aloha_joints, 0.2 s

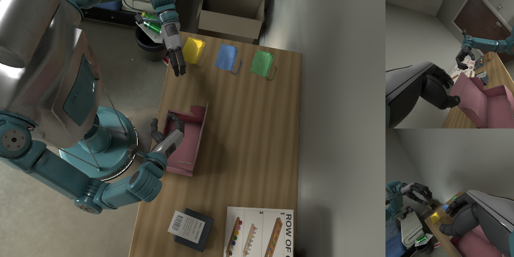R joints 47 17 -6 110 85 -92 43, 443 -71 1119, -46 76 -46, 86 52 0, 31, tips 15 24 124, 21 70 126, 4 71 125. L joints 50 49 -22 132 80 -57 3, 444 105 1125, 29 -49 -82, -43 70 -57, 31, tips 15 -24 124, 21 -70 125, 4 -70 125. Torso joints 292. Base. Camera 525 -342 1919, 1 31 -95, 98 20 8
[0.870, 0.860, -0.391, 2.297, 1.389, -0.994, 0.051, 0.33, 0.015, -0.024, 0.124, 0.021, -0.070, 0.125, 0.004, -0.070, 0.125, 0.816, 0.301, -0.112, 1.926, 1.485, -1.609, 0.743, 0.32, 0.015, 0.024, 0.124, 0.021, 0.070, 0.126, 0.004, 0.071, 0.125, 0.292, 0.000, 0.000, 0.000]

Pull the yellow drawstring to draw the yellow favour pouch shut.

[0.866, 0.862, -0.387, 2.297, 1.392, -0.990, 0.047, 0.33, 0.015, -0.023, 0.124, 0.021, -0.070, 0.125, 0.004, -0.070, 0.125, 0.817, 0.300, -0.114, 1.926, 1.483, -1.609, 0.744, 0.32, 0.015, 0.024, 0.124, 0.021, 0.070, 0.126, 0.004, 0.070, 0.126, 0.292, -0.005, 0.043, -0.066]
